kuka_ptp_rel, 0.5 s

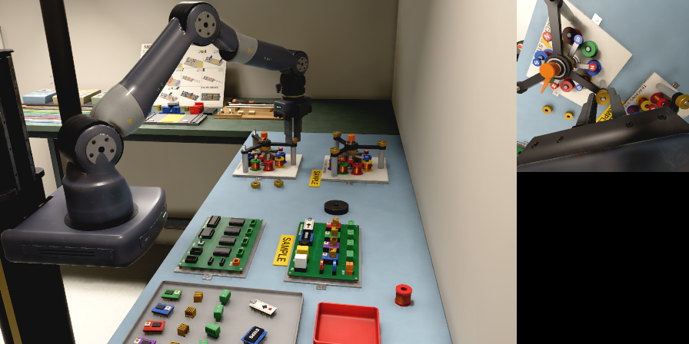R joints -47 56 51 1 72 -92, 469 441 93, 0 1 -100, 66 75 1, 24. Torso joints 512. Base. Camera 570 -952 540, -14 92 -37, 99 14 -3

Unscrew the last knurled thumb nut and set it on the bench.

PTP_REL {A1 0.05, A2 0.23, A3 -0.46, A4 -0.04, A5 0.44, A6 -56.73}
GRIP(0.2)
